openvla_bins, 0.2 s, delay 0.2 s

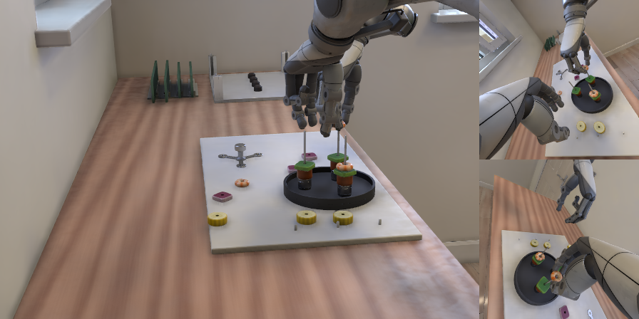R 186 -75 1226, 3 94 33, -65 27 -72, 21, tips 15 31 134, 26 67 136, 7 69 135, -11 47 60. L 122 -59 1038, 4 95 32, 42 27 -86, 41, tips 14 -22 134, 26 -80 135, 6 -80 136, -11 -44 71. Base. Camera 473, -3 -95 -32

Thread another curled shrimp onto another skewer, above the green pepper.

129 143 133 128 128 128 14 128 128 128 128 128 128 128 128 128 128 128 128 128 128 128 128 128 128 102 128 128 128 128 128 128 128 128 128 128 128 128 128 128 128
